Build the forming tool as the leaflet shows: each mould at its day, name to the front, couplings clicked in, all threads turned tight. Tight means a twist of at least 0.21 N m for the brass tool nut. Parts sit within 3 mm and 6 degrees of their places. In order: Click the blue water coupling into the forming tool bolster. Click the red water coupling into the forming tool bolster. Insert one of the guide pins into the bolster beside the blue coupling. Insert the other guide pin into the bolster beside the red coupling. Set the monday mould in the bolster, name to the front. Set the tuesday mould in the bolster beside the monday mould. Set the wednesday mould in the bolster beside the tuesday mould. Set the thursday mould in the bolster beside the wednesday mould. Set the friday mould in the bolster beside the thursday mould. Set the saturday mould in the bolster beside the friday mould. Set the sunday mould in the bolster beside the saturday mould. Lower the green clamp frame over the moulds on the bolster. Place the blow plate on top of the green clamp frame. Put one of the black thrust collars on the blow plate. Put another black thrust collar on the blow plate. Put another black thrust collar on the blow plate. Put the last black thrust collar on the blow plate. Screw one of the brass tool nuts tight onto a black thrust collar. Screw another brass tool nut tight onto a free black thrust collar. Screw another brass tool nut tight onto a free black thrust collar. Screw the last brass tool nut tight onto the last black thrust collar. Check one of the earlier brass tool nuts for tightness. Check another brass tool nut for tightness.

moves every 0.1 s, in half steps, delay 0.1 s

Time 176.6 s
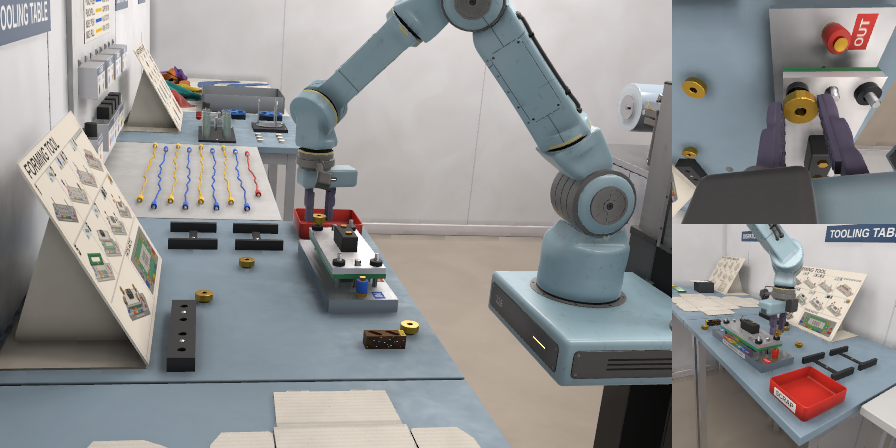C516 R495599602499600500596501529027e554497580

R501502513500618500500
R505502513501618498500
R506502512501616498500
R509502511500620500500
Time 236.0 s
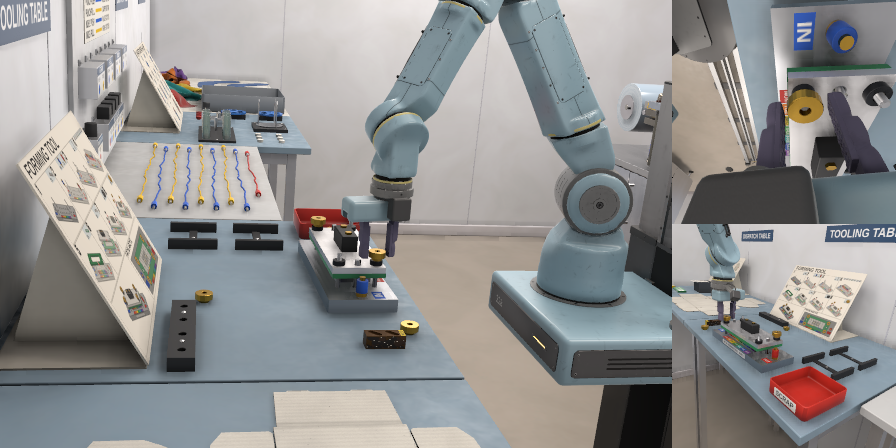C516 R527601560500600500416500446035e569487590

R486500510500386500500
R485500507498390499500
R486500503498388499500
R488500499500410500500
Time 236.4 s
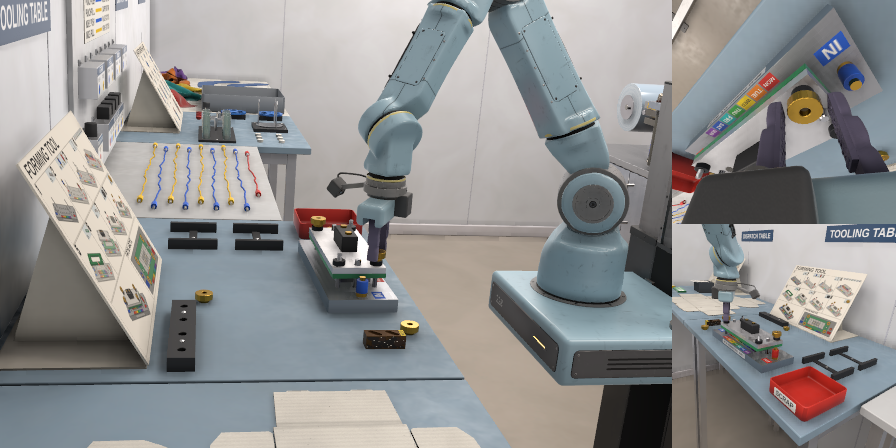C516 R524601562500600500475500403035e566489596

R492500497499454502500
R498500499500486500500
hold
hold
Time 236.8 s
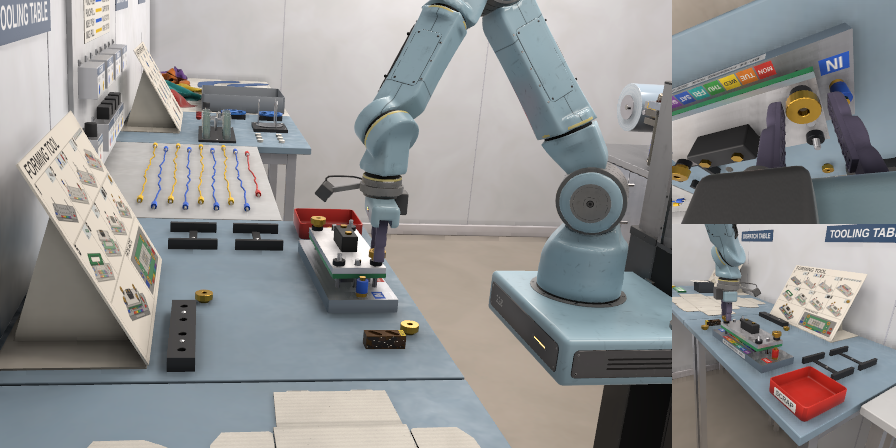C516 R523601561500600500507500400035e564490600

R500500500500502500465
hold
hold
R501500503500500500500
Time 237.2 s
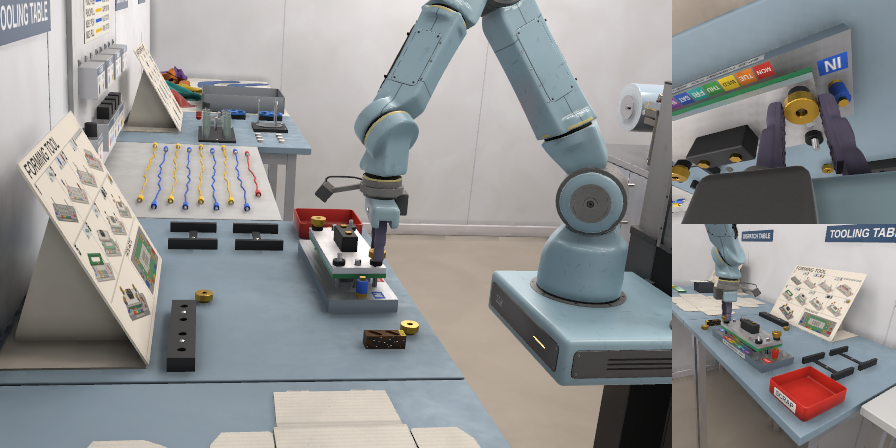C516 R523601561500600500506500400028e564490599

hold
R499500504
R502500504500522500500
R507500500500566500500
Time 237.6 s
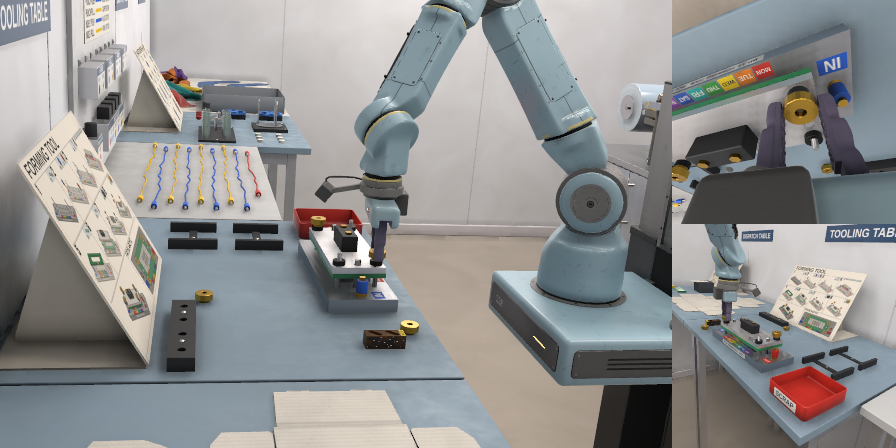C516 R523601561499600500501500400027e564490599

R511500498500600500500
R512500494500612500500
R510500492500612500500
R508500491500614500500
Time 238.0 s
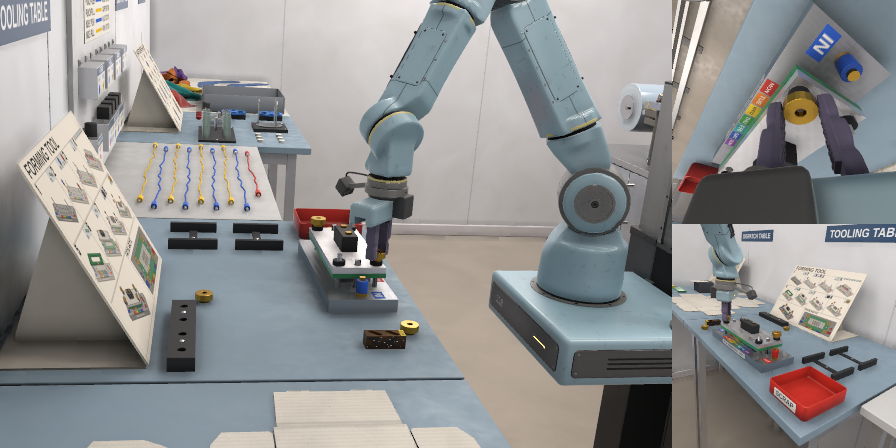C516 R526601560500600500429499429027e568487591

R505500489500612500500
R504500488500612500500
R502500487500612500500
R497500486500616500500
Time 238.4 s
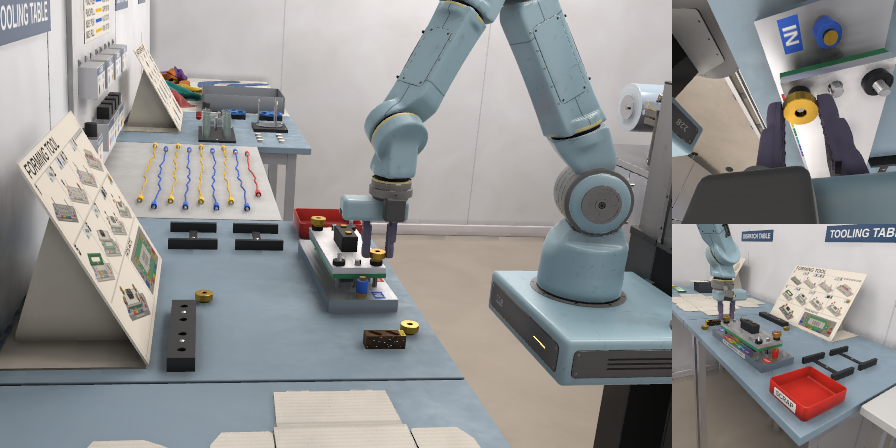C516 R527601558499600499400499505027e570486584

R495502487501618498500
R492502487501618498500
R490502490500618500500
R487502494500616500500
